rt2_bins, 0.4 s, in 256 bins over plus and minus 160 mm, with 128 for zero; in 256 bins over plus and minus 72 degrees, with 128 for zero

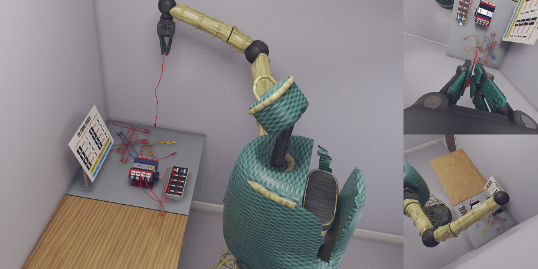R 741 -595 670, 1 0 -100, 98 20 1, 9. Base. Camera 56 934 1534, 21 -73 -65, -94 -34 8

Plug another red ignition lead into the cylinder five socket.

0 128 126 127 128 128 128 255 128 128 128
